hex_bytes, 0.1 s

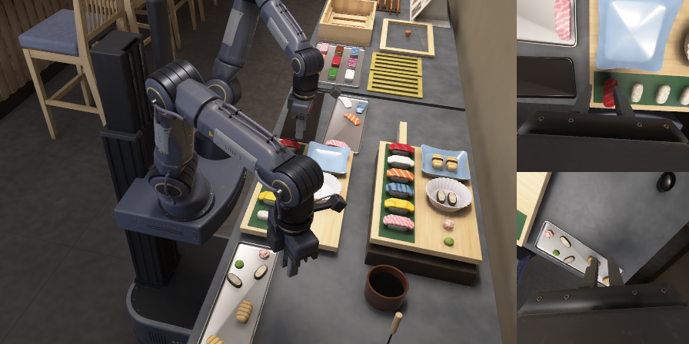R 75 722 563, 1 100 0, 43 0 -90, 16. L 144 799 1131, 0 100 0, -28 0 -96, 37. Base. Camera 1753, 1 65 76, 100 -2 0

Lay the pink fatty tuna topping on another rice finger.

804802801800800800DBC8DA74280480380A83AA9D800800800
